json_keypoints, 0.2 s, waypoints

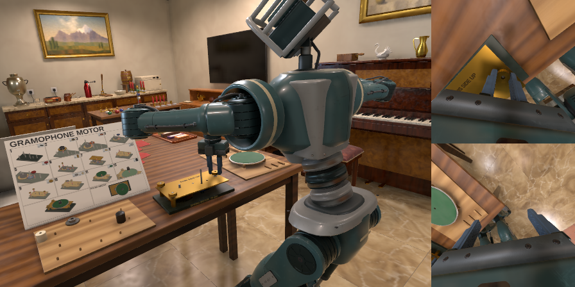R 268 -371 975, 0 0 -100, -58 -82 0, 101. L 346 103 871, 0 0 -100, -88 -48 0, 27. Base. Camera -441 705 1272, 76 -59 -28, -63 -78 -6
{"right": {"points": [268.1, -371.1, 1094.7, 302.4, -321.3, 974.6, 232.7, -420.4, 974.7]}, "left": {"points": [346.5, 103.7, 991.1, 325.7, 92.0, 871.2, 366.6, 114.4, 871.0]}, "base": [0.0, 0.0, 0.000]}

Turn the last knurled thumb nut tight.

{"right": {"points": [268.2, -370.6, 1095.6, 302.5, -320.7, 975.5, 232.8, -419.9, 975.6]}, "left": {"points": [346.1, 104.0, 991.2, 325.2, 104.6, 871.3, 366.0, 102.9, 871.1]}, "base": [0.0, -0.1, 0.000]}
